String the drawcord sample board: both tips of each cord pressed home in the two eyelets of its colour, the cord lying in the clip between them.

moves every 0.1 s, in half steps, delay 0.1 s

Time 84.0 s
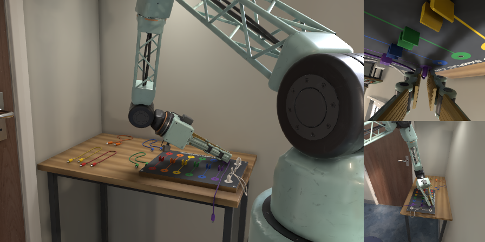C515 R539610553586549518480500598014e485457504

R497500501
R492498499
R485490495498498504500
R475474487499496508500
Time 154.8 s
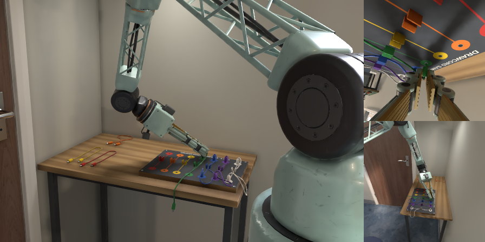C515 R519608560580558516480500598009e481454500

R500508500
hold
hold
hold
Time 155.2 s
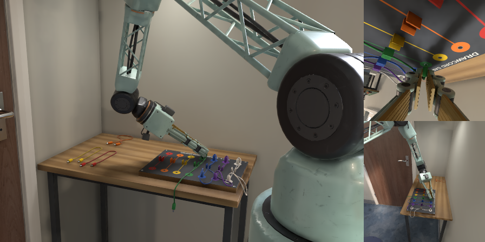C515 R518608560580558516480500598009e480455500

hold
hold
R500506500
R500512500501500498500
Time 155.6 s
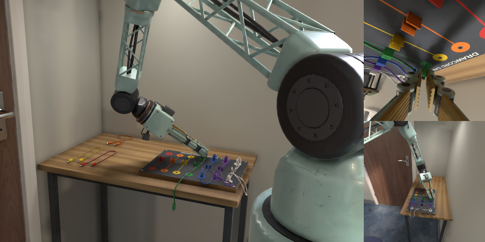C515 R518608560580558516480500598009e480455500

R500516500502500496500
R498518499502500496500
R500516500501500498500
hold
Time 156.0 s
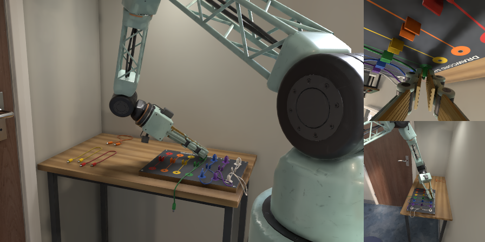C515 R518609560581556517480500598009e479457500

hold
hold
R500500500500500500500
hold
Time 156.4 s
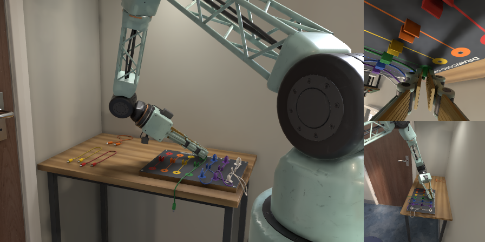C515 R518610560581556517480499598009e478458501

hold
hold
R500500500500500500510
hold
